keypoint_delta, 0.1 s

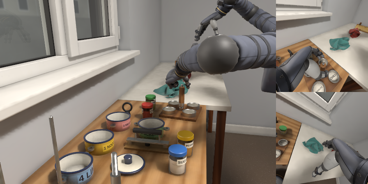R 358 81 1211, 0 100 0, -78 0 62, 96, tips 15 -12 123, 21 106 124, 4 106 125, -13 107 122, -28 104 102. L 193 274 1016, 43 76 49, 74 1 -67, 50, tips 15 -14 124, 23 -79 125, 6 -79 125, -10 -40 66, -21 -39 60. Camera 413, -1 28 96, 100 3 0

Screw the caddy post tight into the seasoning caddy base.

R500500500 L509477513486521471481522480t500500500i500500500m500500499r500500499l500500500
